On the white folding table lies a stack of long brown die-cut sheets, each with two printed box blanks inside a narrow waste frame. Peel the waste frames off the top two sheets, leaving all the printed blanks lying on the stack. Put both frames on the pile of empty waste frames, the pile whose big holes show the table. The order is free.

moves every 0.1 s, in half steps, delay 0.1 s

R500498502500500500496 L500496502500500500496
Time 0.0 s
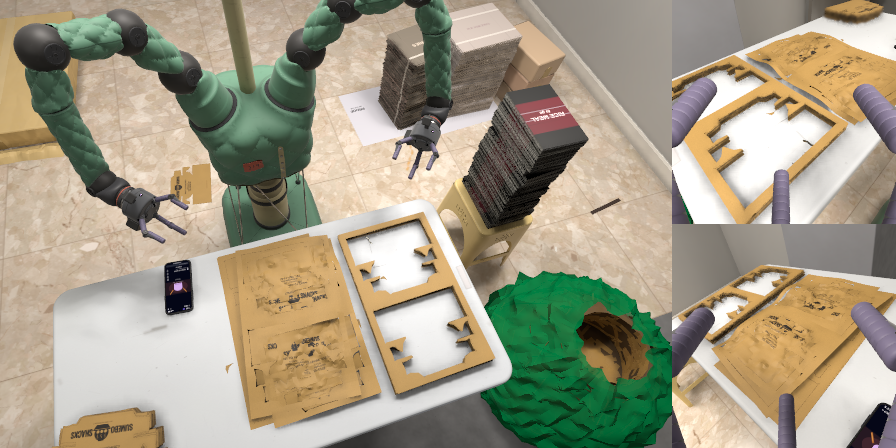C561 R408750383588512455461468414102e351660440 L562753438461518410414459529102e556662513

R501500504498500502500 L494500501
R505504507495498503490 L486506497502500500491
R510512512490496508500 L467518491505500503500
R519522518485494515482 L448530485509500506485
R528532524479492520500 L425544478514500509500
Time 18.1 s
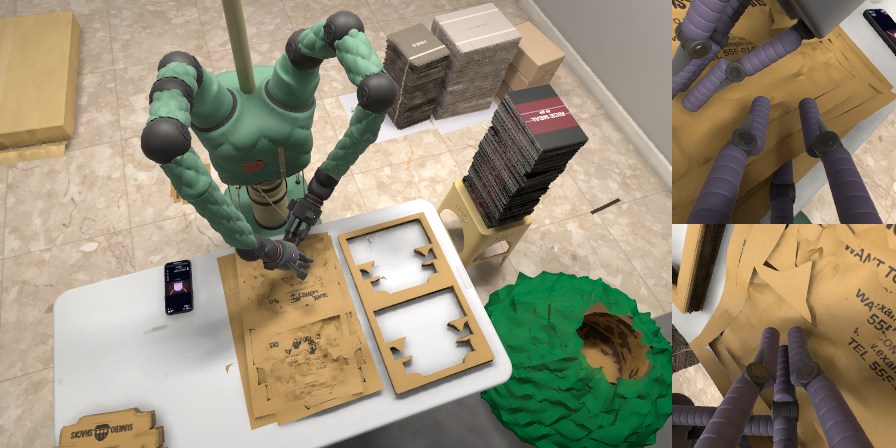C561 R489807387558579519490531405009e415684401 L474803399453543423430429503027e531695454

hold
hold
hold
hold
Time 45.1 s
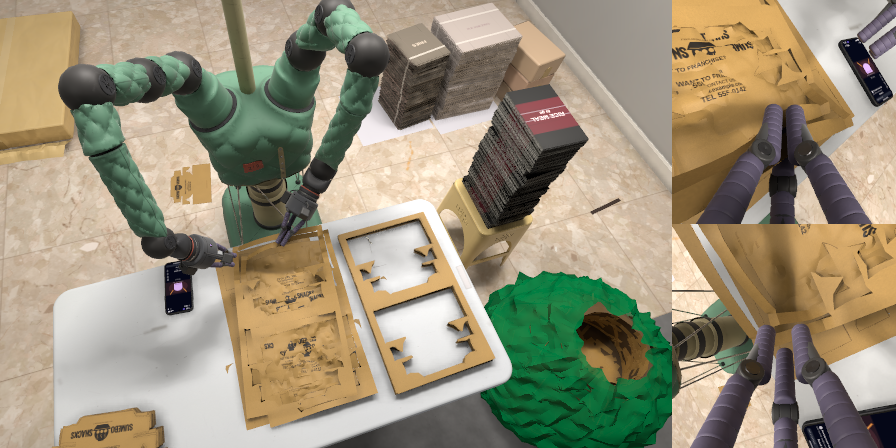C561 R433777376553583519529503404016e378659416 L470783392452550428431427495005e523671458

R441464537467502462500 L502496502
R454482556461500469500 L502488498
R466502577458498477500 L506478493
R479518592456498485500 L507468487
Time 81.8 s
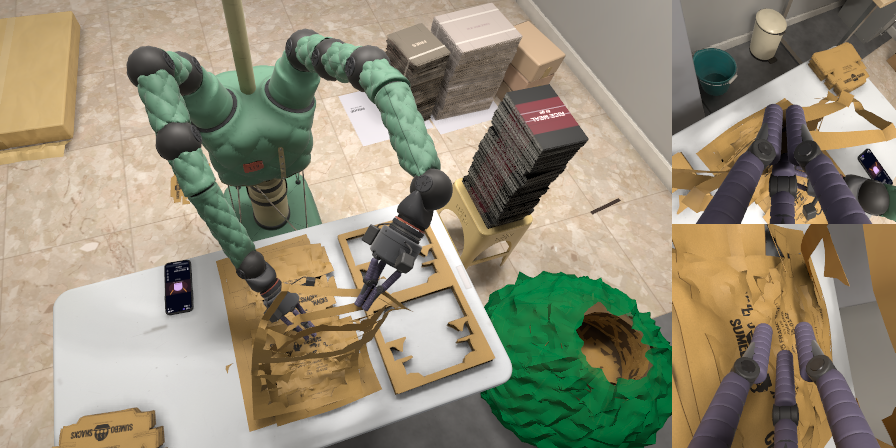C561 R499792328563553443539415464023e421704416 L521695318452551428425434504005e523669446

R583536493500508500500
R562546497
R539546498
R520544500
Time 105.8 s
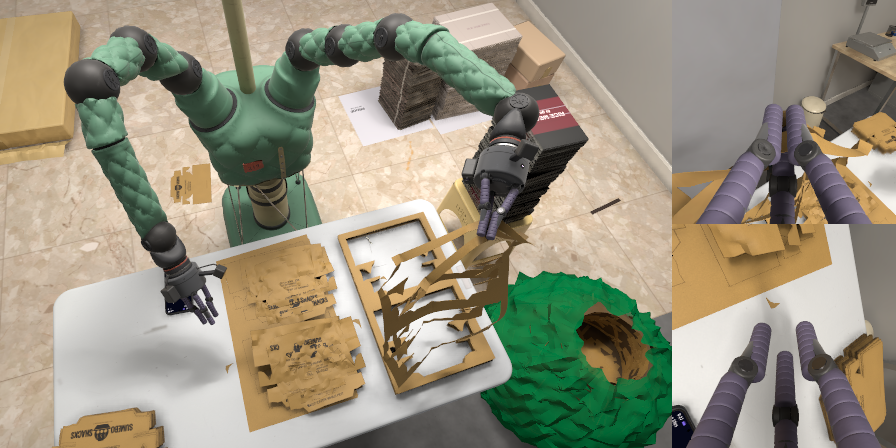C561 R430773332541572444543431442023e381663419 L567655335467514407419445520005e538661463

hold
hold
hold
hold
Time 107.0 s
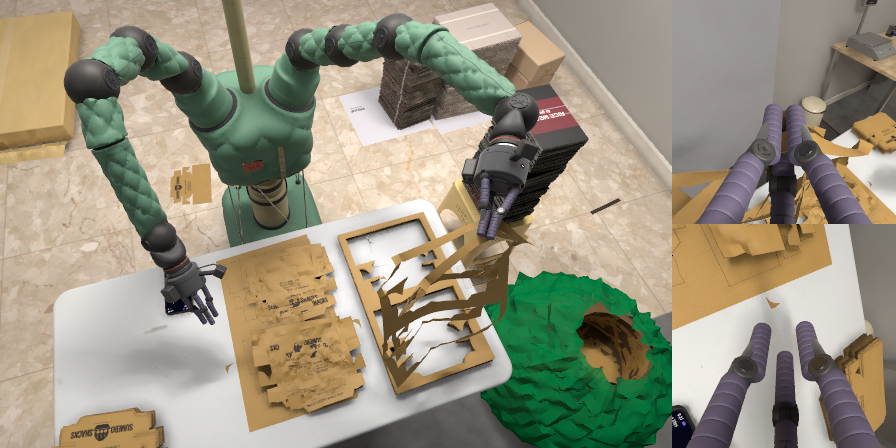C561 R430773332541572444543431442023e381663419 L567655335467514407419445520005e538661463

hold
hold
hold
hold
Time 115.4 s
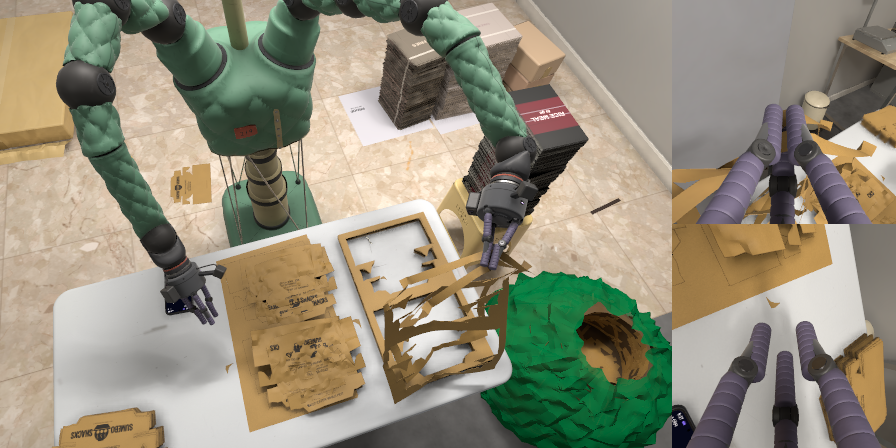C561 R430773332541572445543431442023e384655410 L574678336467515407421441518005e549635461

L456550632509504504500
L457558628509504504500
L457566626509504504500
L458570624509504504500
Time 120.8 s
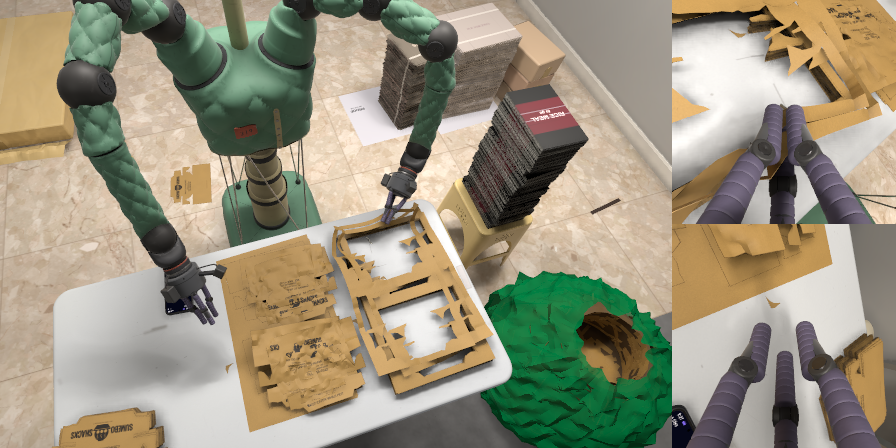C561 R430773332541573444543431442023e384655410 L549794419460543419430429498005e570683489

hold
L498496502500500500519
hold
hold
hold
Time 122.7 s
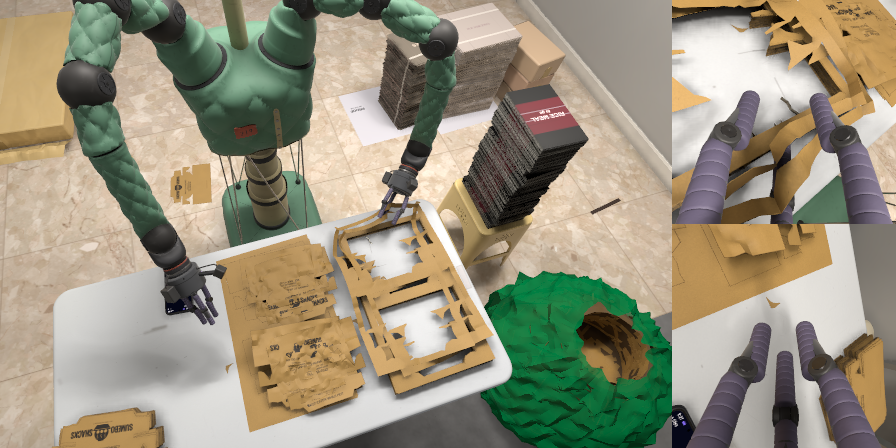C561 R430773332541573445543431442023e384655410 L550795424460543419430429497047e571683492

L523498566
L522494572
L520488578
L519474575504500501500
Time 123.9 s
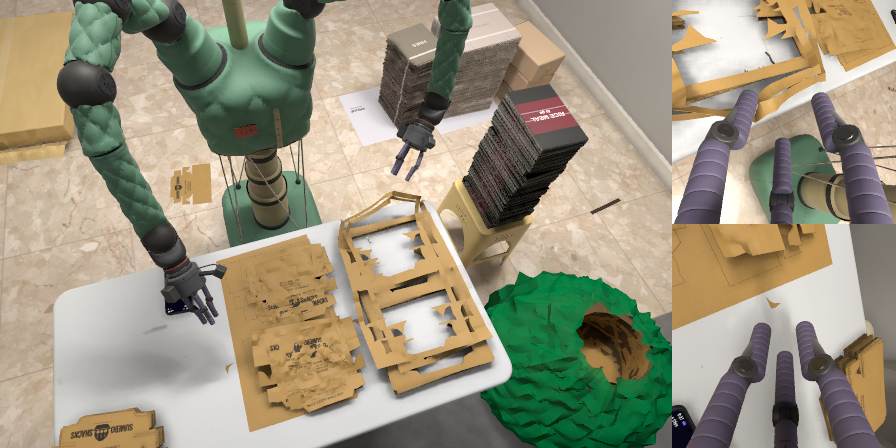C561 R430773332541573445543431442023e384655410 L558769449457557430434427481047e571649509

L498466508
hold
hold
hold
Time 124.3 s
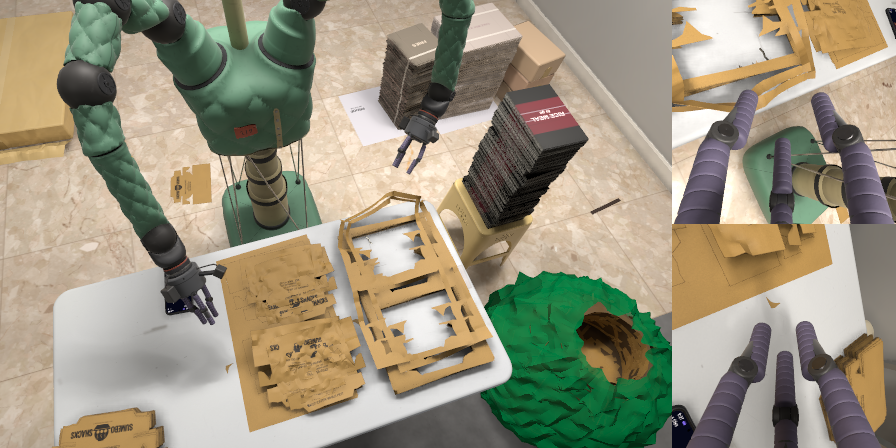C561 R430773332541573445543431442023e384655410 L558765450456559432435427479047e570645509

L498500489502498498497
L498504473504494493500
L495512444507488485500
L493518419511484476500
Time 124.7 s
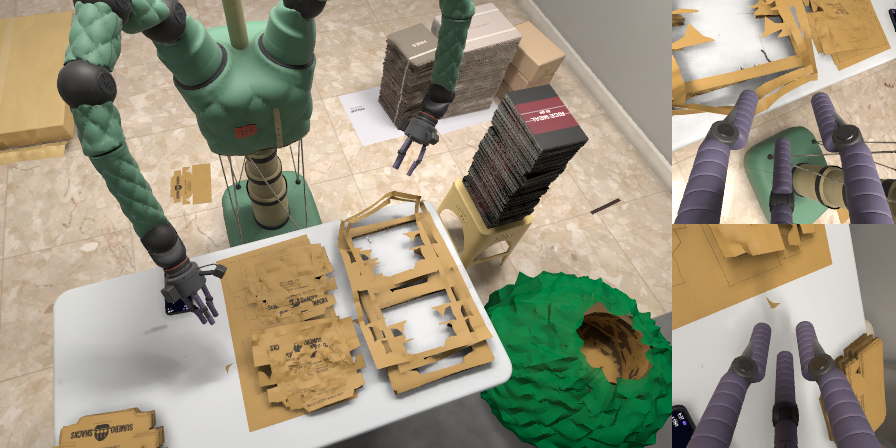C561 R430773332541573444543431442023e384655410 L558766447460561432434429476045e569644506

L492524400514480470487
L490526390517476467482
L491528388518474465500
L491528388518474465493
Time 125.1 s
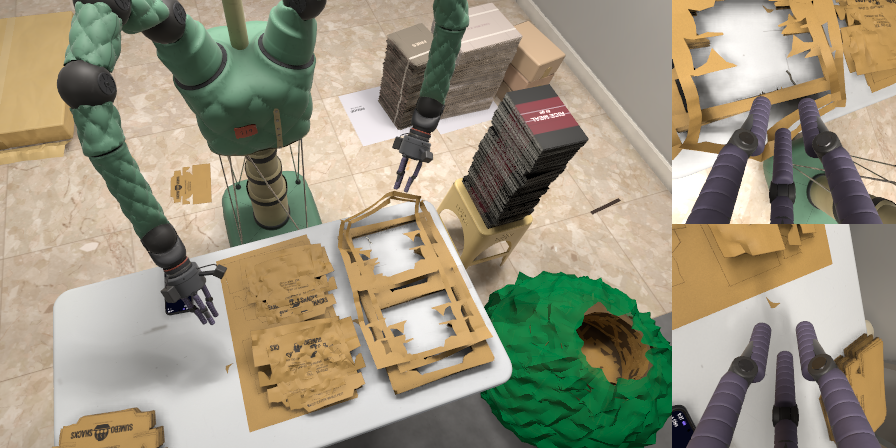C561 R430773332541573445543431442023e384655410 L557770430478571433427443463026e564643494

L490526394517476467500
L491524398517476469500
L492526402516478471494
L494530403516480473500e408546434
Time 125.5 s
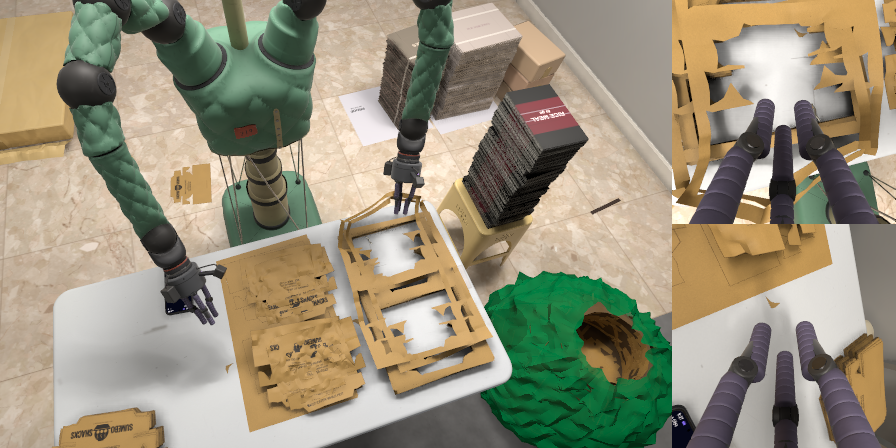C561 R430773332541573444543431442023e384655410 L557775413499579438424460449013e554645481

L497538409513484478496e416560444
L503548419508488483500e437568452
L508554432504492491492
L512560441
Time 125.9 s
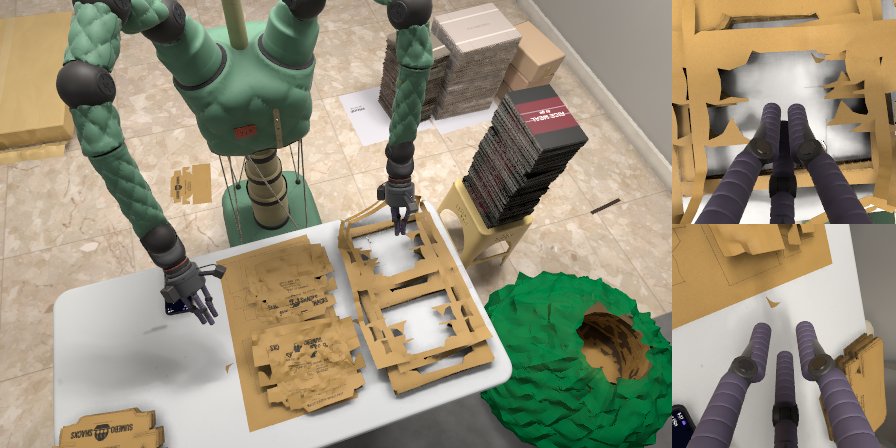C561 R430773332541572444543431442023e384655410 L557782400511582444424470442002e544654473

L514556452
L514544464
L509528477
L504514489
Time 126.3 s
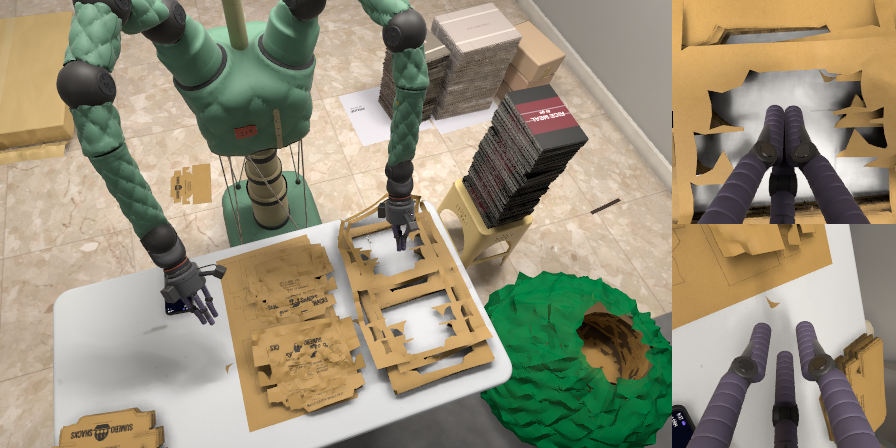C561 R430773332541573444543431442023e384655410 L559791393512582444425471441002e543663468

hold
hold
hold
hold
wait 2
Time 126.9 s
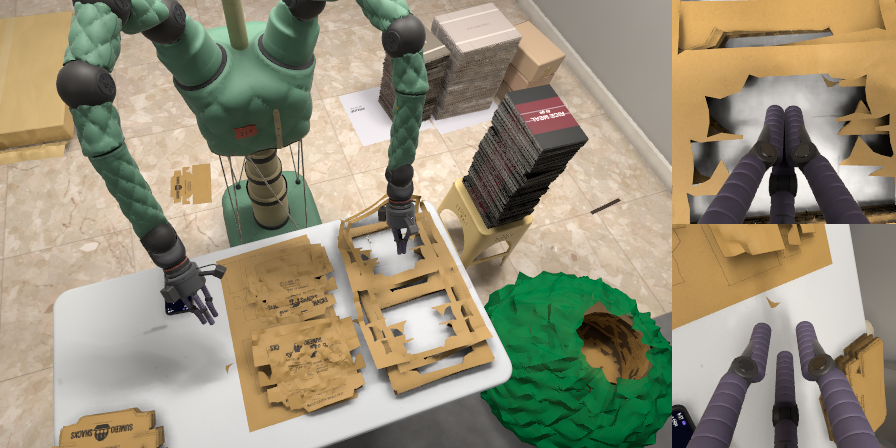C561 R430773332541572445543431442023e384655410 L559792392512582444425471441002e543664467

hold
L502496502
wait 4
L498514498500504500500
L501534496498508500500
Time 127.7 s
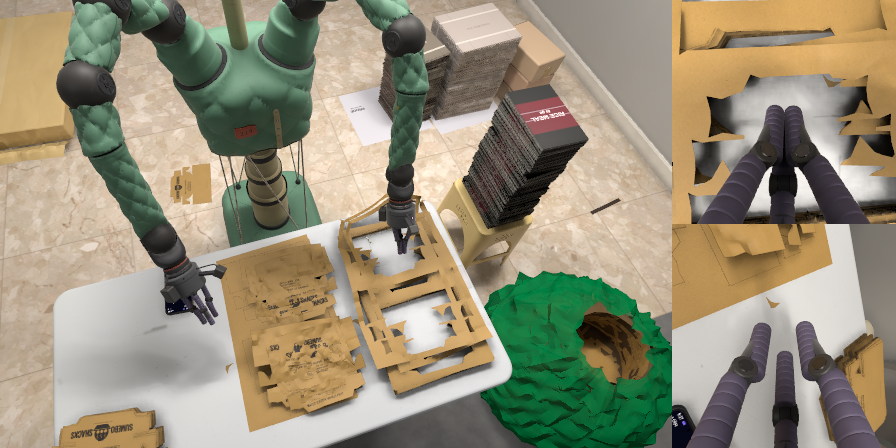C561 R430773332541572445543431442023e384655410 L559791392512582444424471441002e544665467

L502552492498510500500
L504560491496512499500
L502562488498512500500
L503558486498512500500
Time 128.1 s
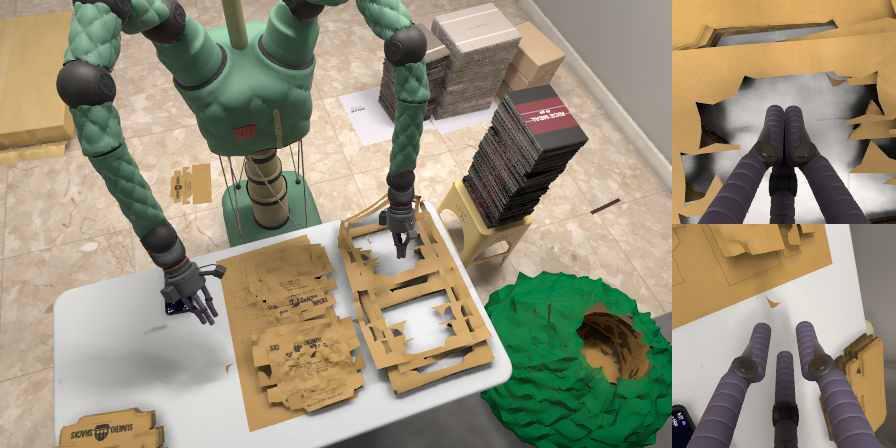C561 R430773332541573445543431442023e384655410 L560799391509581442421471446002e546673465

L506542479498510500500
L510522471
L511506468
L511496466
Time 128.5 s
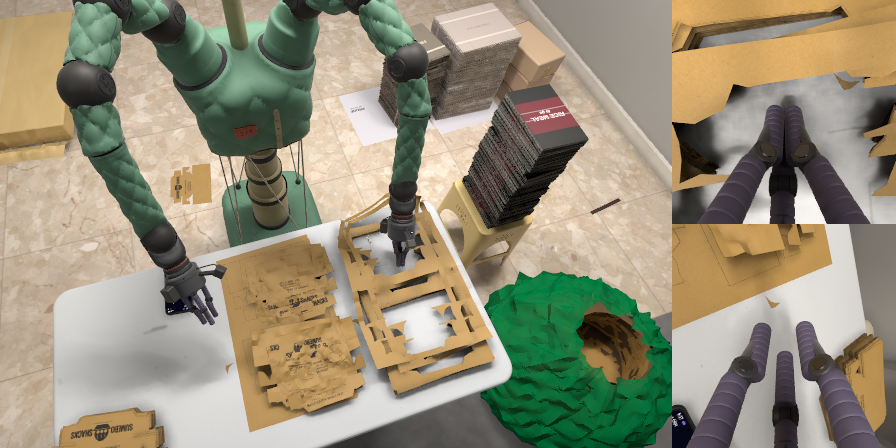C561 R430773332541572444543431442023e384655410 L561806387506581441419470450002e548679462

L511490468
L508486471
L508484473
L508486473
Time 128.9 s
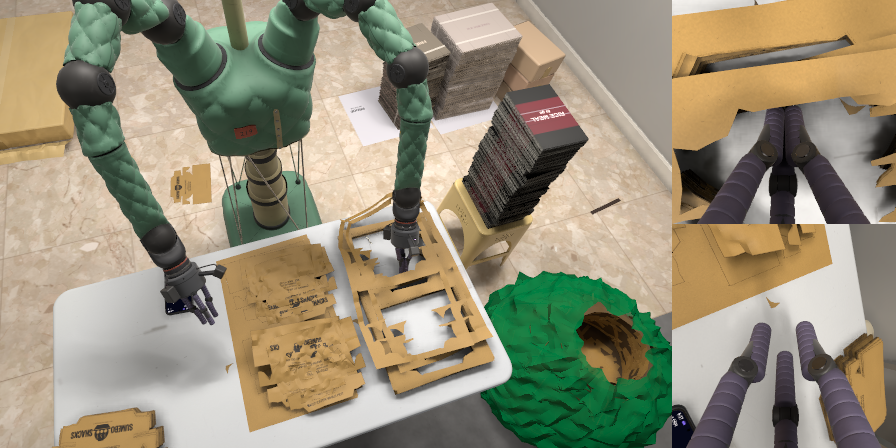C561 R430773332541572445543431442023e384655410 L563805381506581441419470450002e548680459

L510488471
L508492471
L510492473
L507494475
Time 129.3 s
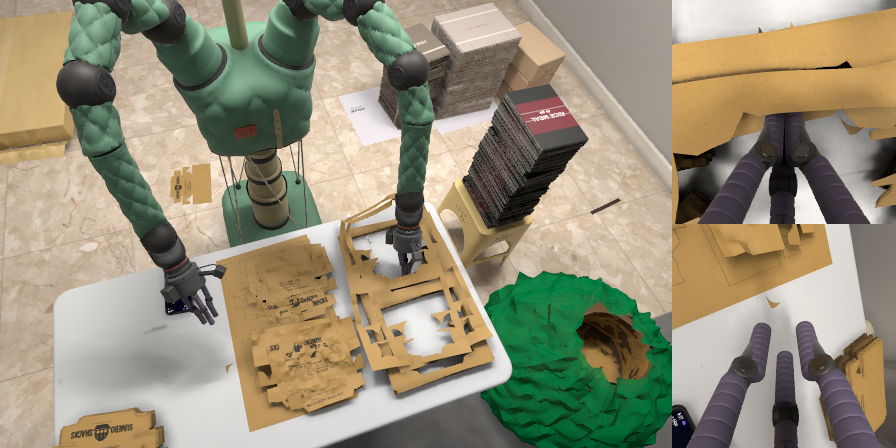C561 R430773332541573445543431442023e384655410 L564804377506581441419470450002e548680456

L506494483
hold
hold
hold
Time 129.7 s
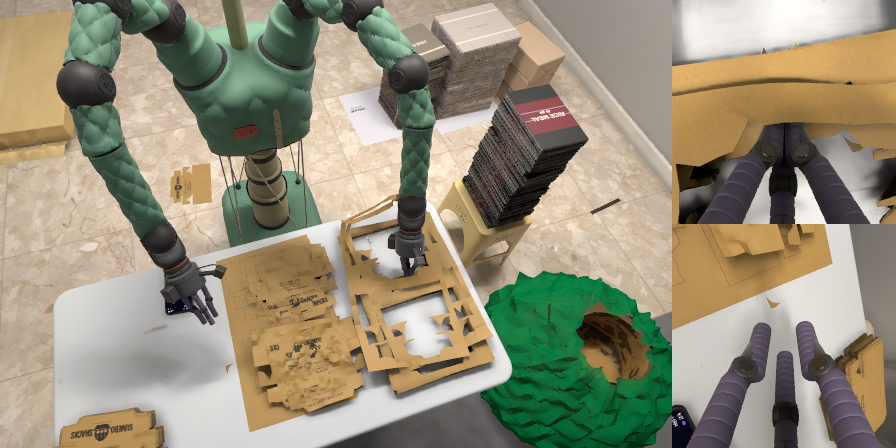C561 R430773332541573445543431442023e384655410 L566804374506581441419470450002e548680455

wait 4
L495496503
hold
hold
L498496502
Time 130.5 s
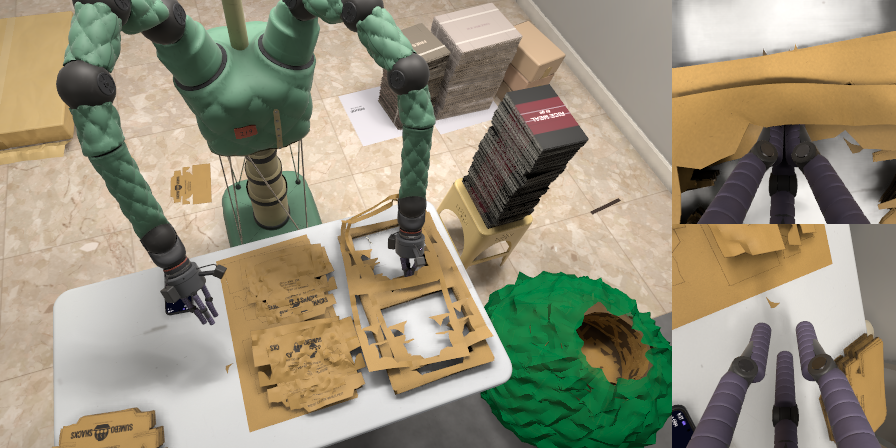C561 R430773332541572445543431442023e384655410 L565804374506581441419470450002e548680455

hold
hold
L502490502
L505486503
L513486505
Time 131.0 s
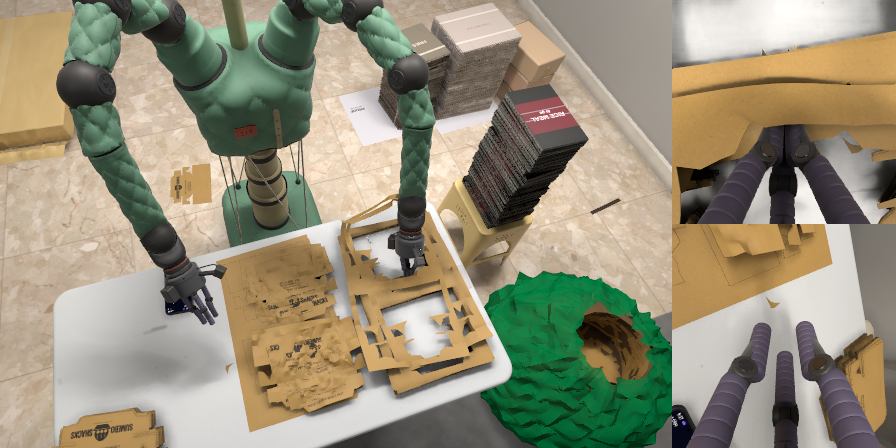C561 R430773332541572445543431442023e384655410 L565804374506581441419470450002e548680455

L521490506
L525494509502500498500
L527496510505498497500
L518496510516498493500
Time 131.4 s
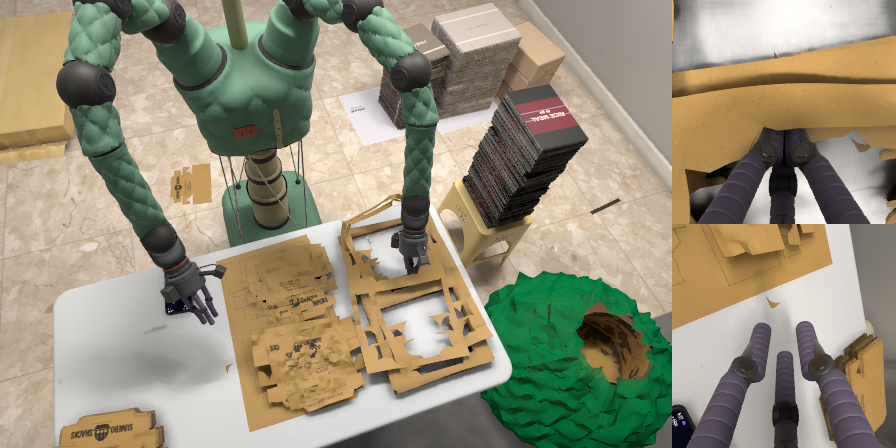C561 R430773332541572445543431442023e384655410 L569803375507581442418471450002e550679455

L512496509527496489500
L502496509535496487500
L496496509540496484500
L496496511542496484500
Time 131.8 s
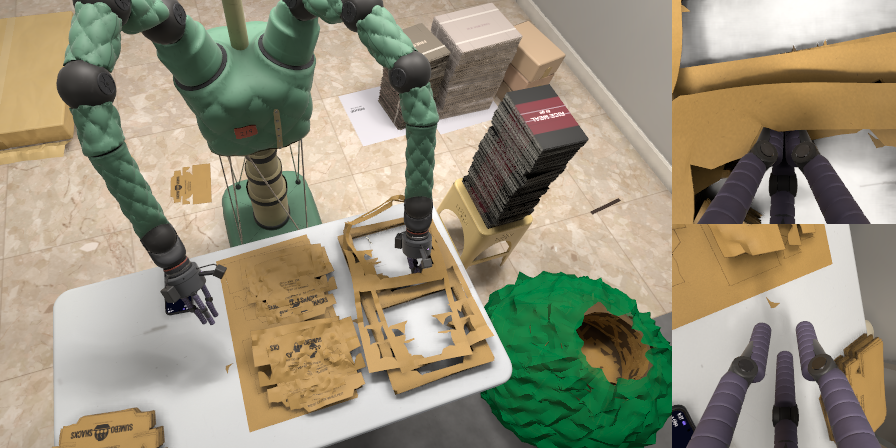C561 R430773332541573444543431442023e384655410 L571803376512588453418482446002e545679453

L497494514542496484500
L496494520536498485500
L490494527529498488500
L486494538518498492500e480496500
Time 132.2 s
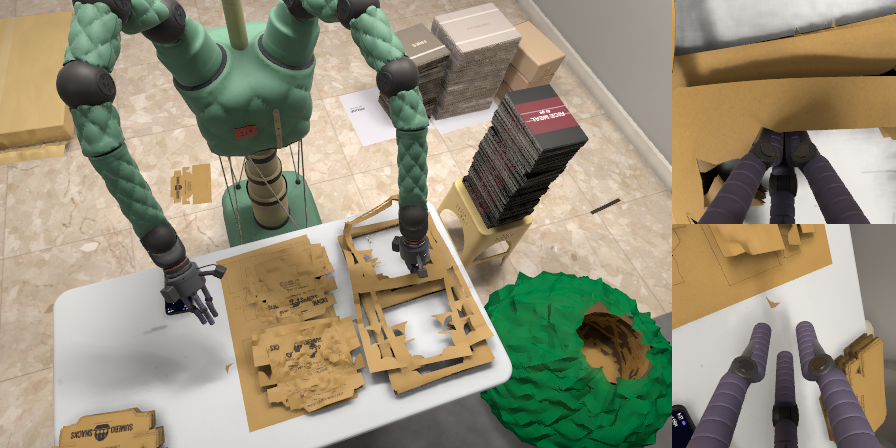C561 R430773332541573445543431442023e384655410 L570803378520594473418500442002e540679449

L482492545e485492513
L481492551
L482490549502500500510
L484480538500500500504
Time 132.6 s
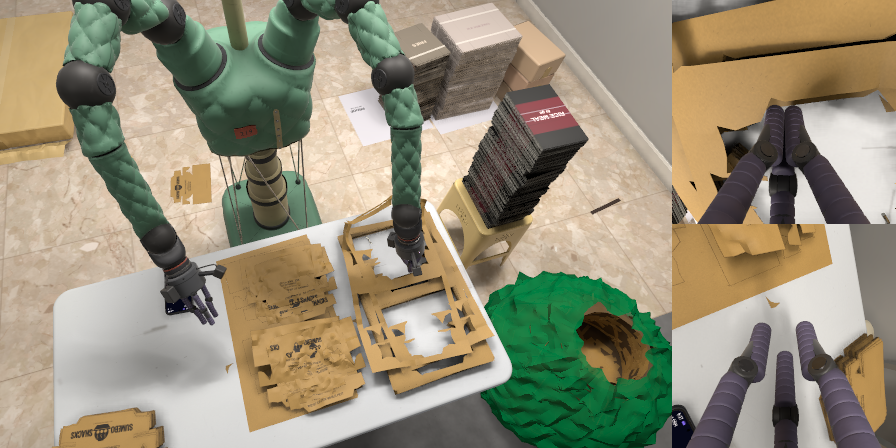C561 R430773332541572445543431442023e384655410 L568802384523595478419506442002e538676452

L487464524500500500507
L487436516
L485412515500500500512
L483398523
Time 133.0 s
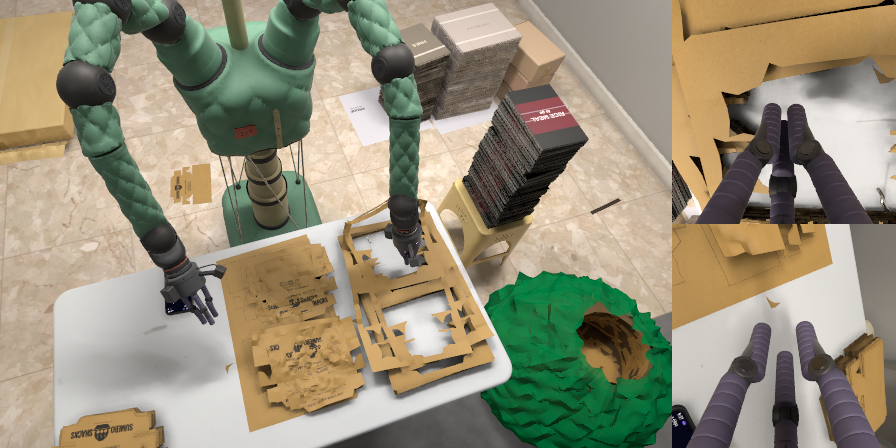C561 R430773332541573445543431442023e384655410 L566796388523595478419506442005e538668455

L483394533498500502512
L484400556496502501500
L487410581491502502506
L486420603487502503500
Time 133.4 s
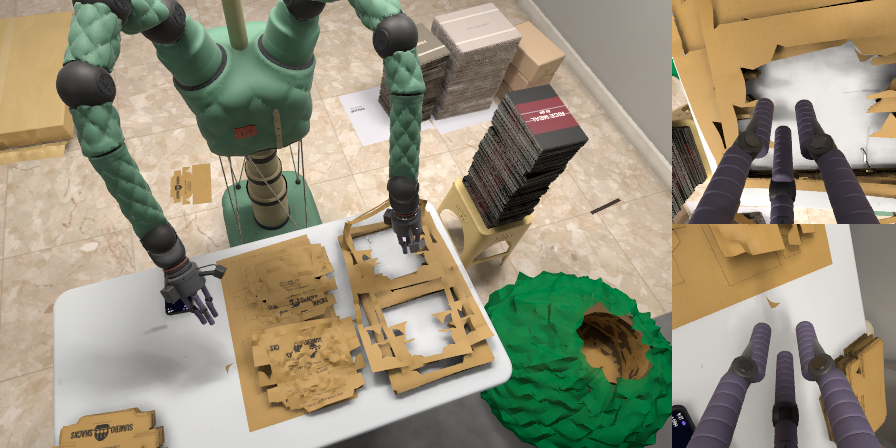C561 R430773332541572445543431442023e384655410 L563781393523595476419505442022e537652463

L488426616485502505505
L487428622483502505500
L486428624483502505506
L486430626483504503500
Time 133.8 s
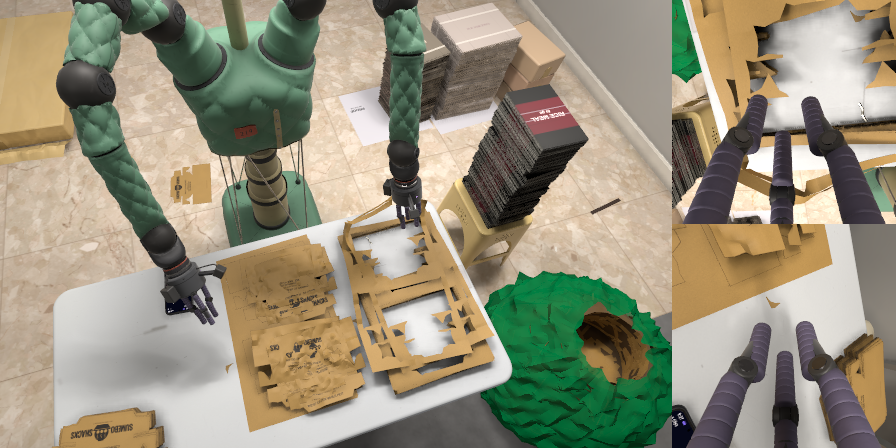C561 R430773332541572445543431442023e384655410 L562768413521592467418498443037e534640482

L486430624483504503506
L486430624483504503500
L487432620485502505500
L488442604487502503500
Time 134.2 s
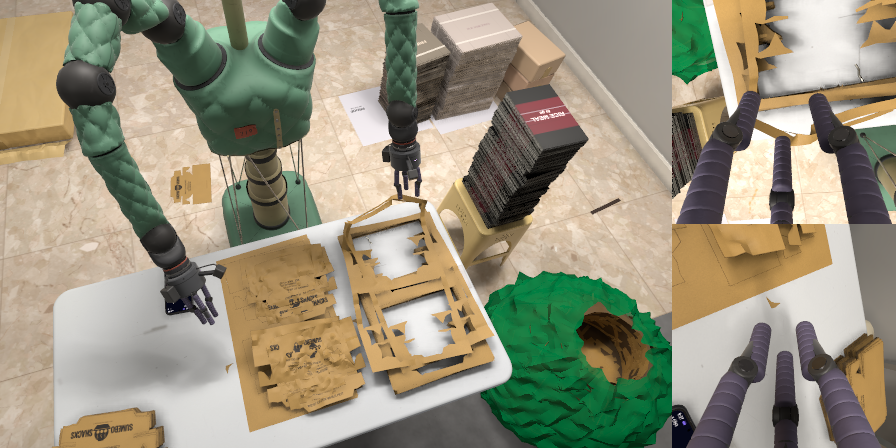C561 R430773332541572445543431442023e384655410 L560757431519589458417492445043e526630501

L491454580489502502500
L494472550
L497484526498500502503
L498492512500500502500
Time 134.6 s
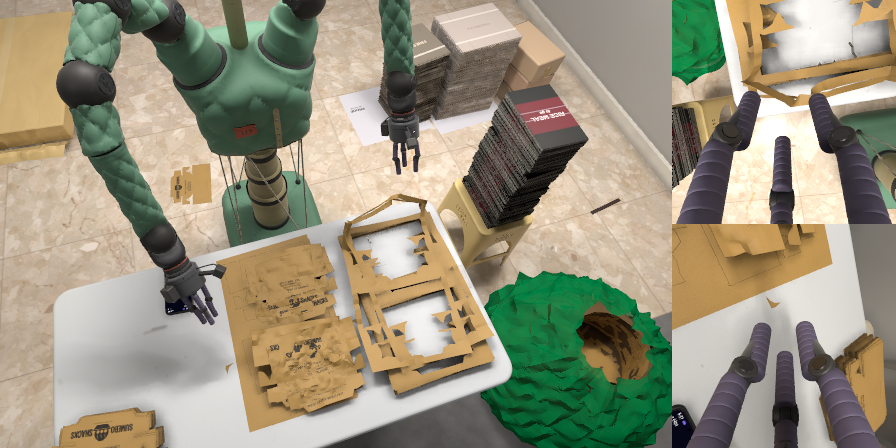C561 R430773332541572445543431442023e384655410 L559752441518587454416489446043e522625510

hold
hold
hold
hold
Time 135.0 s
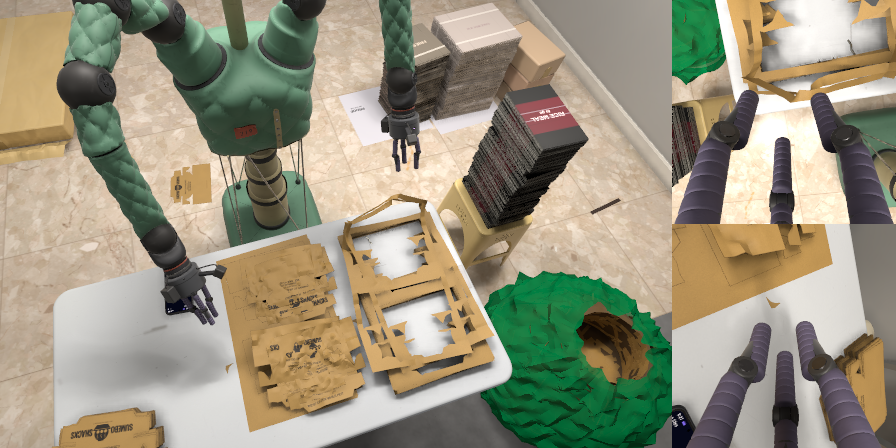C561 R430773332541572445543431442023e384655410 L559751442517587454417488446046e522625510

L500498502
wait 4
L502498502
hold
hold
hold
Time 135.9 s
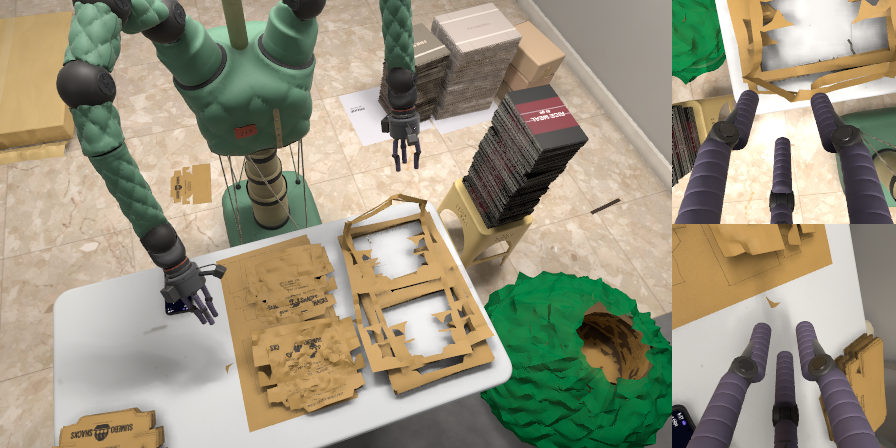C561 R430773332541572445543431442023e384655410 L559751442517587454417488446046e522625510

hold
L498502502502496502500
L498510500505492503496
L495522497512484509500
L495532495518478512494
L491542492521470517500
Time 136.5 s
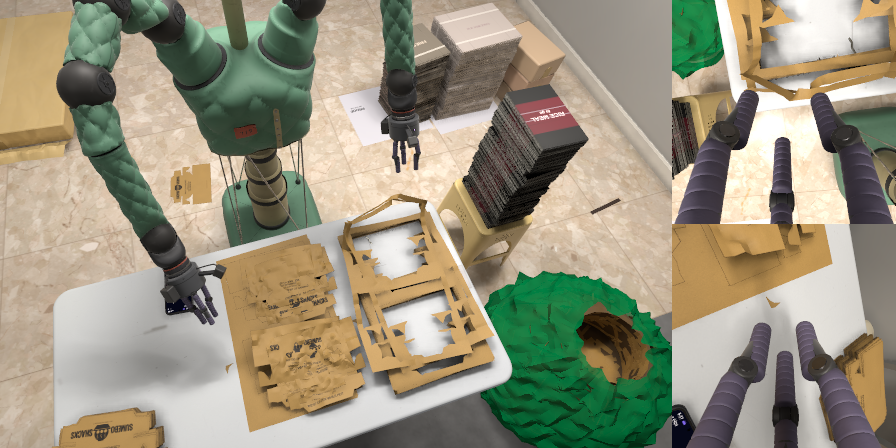C561 R430773332541572444543431442023e384655410 L559754441517589458420488442044e526625506

L491546492523468517500
L492548490525466519500
L489550492526466520495
L489550492526464520500
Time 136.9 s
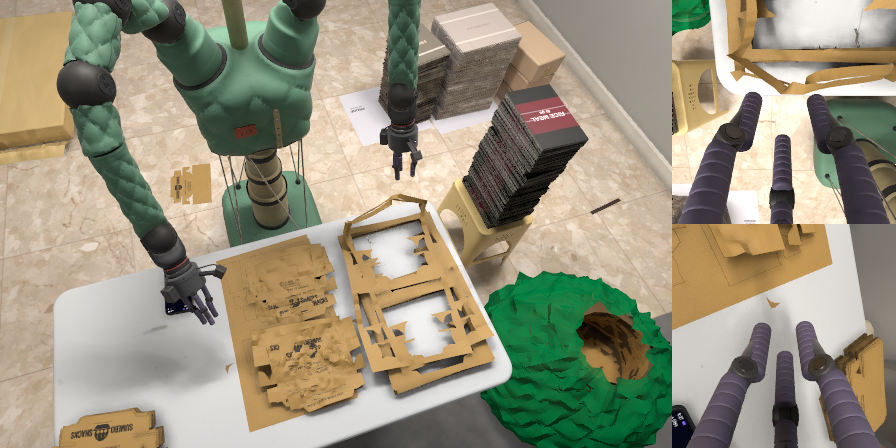C561 R430773332541572444543431442023e384655410 L558761440514595472432489427038e536627495

L489550492527464518500e549534420
L488550491527464518500e543540423
L488550491526466520496e535546432
L488548491525466519500e534550434
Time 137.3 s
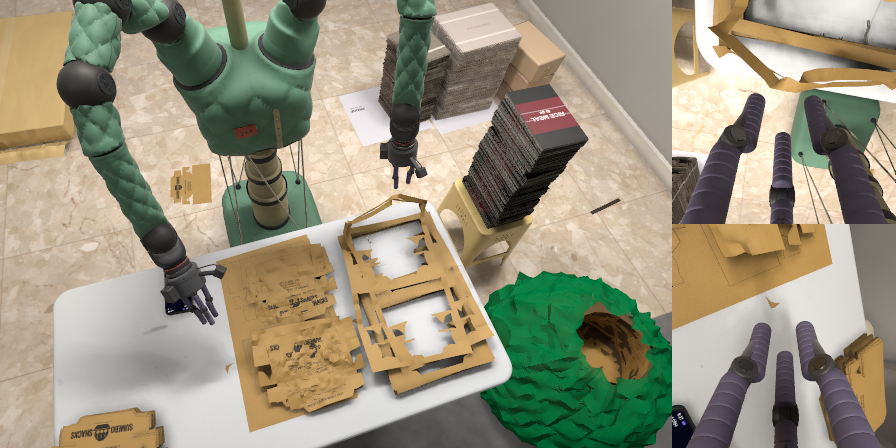C561 R430773332541573444543431442023e384655410 L556769438508599489448494414033e543632484

L490544490523468517500
L489536492519474514500
L491526494514482511500
hold
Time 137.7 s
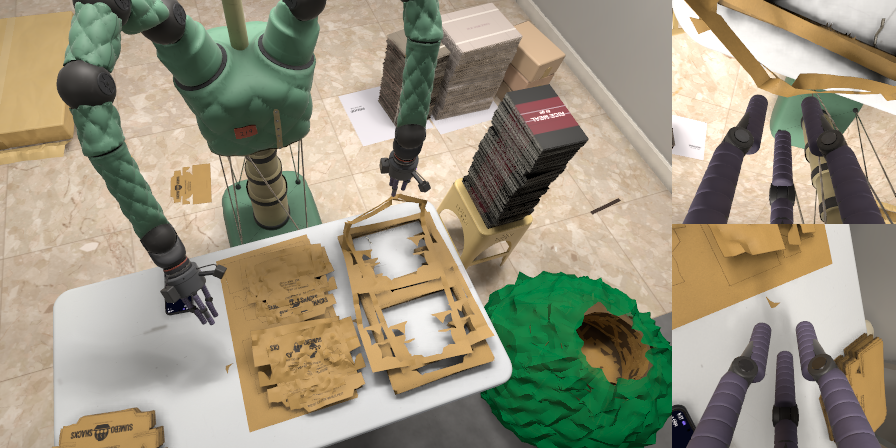C561 R430773332541573444543431442023e384655410 L555776436499600501463501407031e547639476

L496504501504494503500
hold
hold
hold
